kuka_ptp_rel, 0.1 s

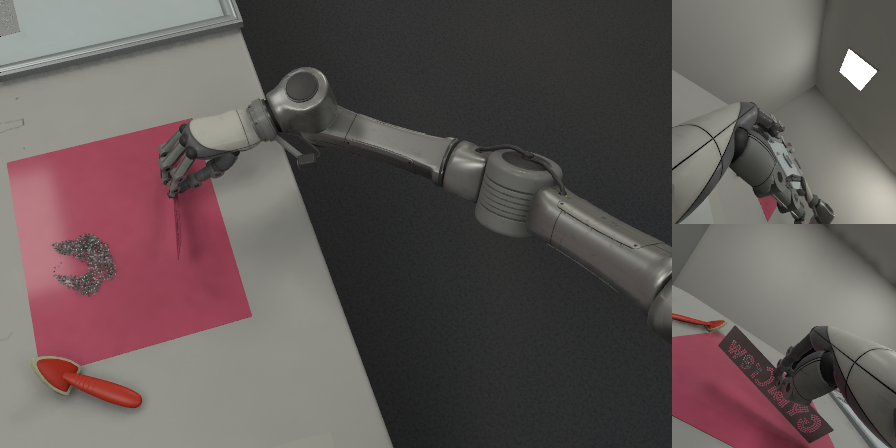R joints 50 38 -33 38 -47 47 94, 846 -265 810, 39 47 -79, 56 56 61, 0, tips 19 51 130, 26 63 137, 7 60 135, -11 63 132. L joints -1 16 9 120 -93 39 -145, 525 173 962, 27 -95 16, -95 -29 -10, 104, tips 9 10 133, 25 -112 135, 7 -113 135, -11 -113 131. Torso joints 592. Camera 363 243 1871, 20 -45 -87, -89 -45 3

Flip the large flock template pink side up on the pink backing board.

R: PTP_REL {A1 0.74, A2 -0.86, A3 -0.35, A4 -0.23, A5 -0.60, A6 -0.92, A7 -1.67}
R: SET_thumb({thumb_x 1.9, thumb_y 10.1, thumb_z -5.1})
R: SET_index({index_x -1.3, index_y -4.9, index_z -2.3})
R: SET_middle({middle_x 0.0, middle_y -3.1, middle_z -1.1})
R: SET_ring({ring_x 0.0, ring_y -3.2, ring_z 0.0})
